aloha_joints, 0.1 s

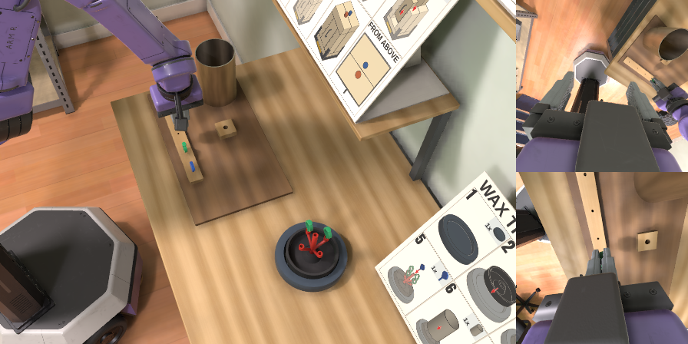R joints 158 8 -15 132 24 -29 -91, 378 -306 84, 6 13 -99, 92 -40 0, 7. L joints 128 5 75 76 94 110 -149, 462 -51 309, 0 0 -100, 0 -100 0, 94. Torso joints 730. Base. Camera -30 -946 1010, 39 39 -84, 71 -71 0
[2.233, 0.093, 1.313, 1.331, 1.634, 1.915, -2.607, 1.00, 2.764, 0.133, -0.263, 2.306, 0.421, -0.503, -1.594, 0.07, 0.730, 0.000, 0.000, 0.000]

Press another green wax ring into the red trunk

[2.232, 0.090, 1.312, 1.328, 1.633, 1.915, -2.608, 1.00, 2.828, 0.204, -0.444, 2.236, 0.359, -0.647, -1.646, 0.00, 0.730, 0.000, 0.000, 0.000]
